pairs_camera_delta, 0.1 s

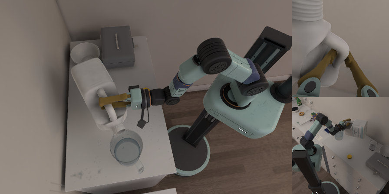R -136 21 618, -99 11 -10, 5 -36 -93, 16. Camera 832, 4 -49 -87

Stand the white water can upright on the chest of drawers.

position x=-3 y=-14 z=-2 rotation rx=-3.2 ry=+1.5 rz=-0.4 grip=-16
